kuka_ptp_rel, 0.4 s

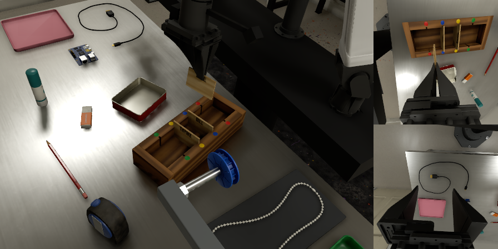R joints -16 4 94 79 92 -16, 303 -388 204, 4 -4 -100, 1 100 -4, 75. L joints 35 17 92 65 96 -36, 358 142 143, 13 4 -99, 94 33 14, 2. Camera 680 571 563, -39 -56 -73, -86 51 6

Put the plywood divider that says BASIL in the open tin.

L: PTP_REL {A1 8.03, A2 7.41, A3 -4.85, A4 -7.22, A5 12.97, A6 8.52}
L: GRIP(0.0)
